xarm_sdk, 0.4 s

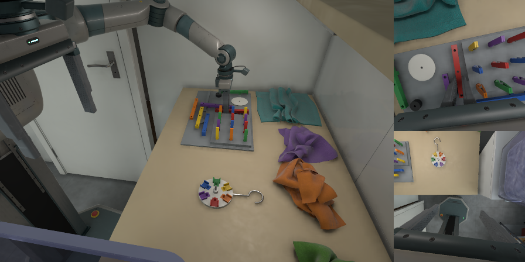R 412 -53 358, 0 0 -100, 0 -100 0, 128. L 590 601 25, 7 1 -100, 11 -99 0, 15. Base. Camera 753 -278 592, -27 74 -62, 95 32 -3
right.set_servo_cartesian([411.6, -52.9, 357.8, 179.9, 0.1, 0.0])
right.set_gripper_position(850)
left.set_servo_cartesian([590.1, 600.9, 24.9, -179.8, -4.2, 6.0])
left.set_gripper_position(98)
base.move(0.0, 0.0, 0.0)

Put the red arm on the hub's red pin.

right.set_servo_cartesian([411.5, -53.1, 357.9, 179.9, 0.1, 0.0])
left.set_servo_cartesian([590.3, 597.7, 58.6, -179.9, -4.1, 5.5])
left.set_gripper_position(2)
